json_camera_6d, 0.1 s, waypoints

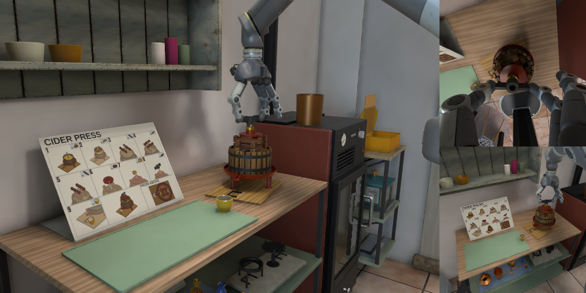R 99 -101 1156, -1 98 20, 83 -10 55, 65, tips 0 -46 176, 30 95 176, 0 42 178, -30 95 176. Camera 381, 0 -98 -20
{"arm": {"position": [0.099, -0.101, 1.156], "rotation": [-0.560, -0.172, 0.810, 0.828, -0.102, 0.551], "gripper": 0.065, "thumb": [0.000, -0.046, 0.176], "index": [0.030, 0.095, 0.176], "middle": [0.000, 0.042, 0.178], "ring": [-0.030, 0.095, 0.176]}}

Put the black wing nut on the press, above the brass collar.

{"arm": {"position": [0.099, -0.098, 1.157], "rotation": [-0.560, -0.172, 0.810, 0.828, -0.102, 0.551], "gripper": 0.051, "thumb": [0.000, -0.025, 0.172], "index": [0.030, 0.095, 0.176], "middle": [0.000, 0.011, 0.170], "ring": [-0.030, 0.094, 0.176]}}
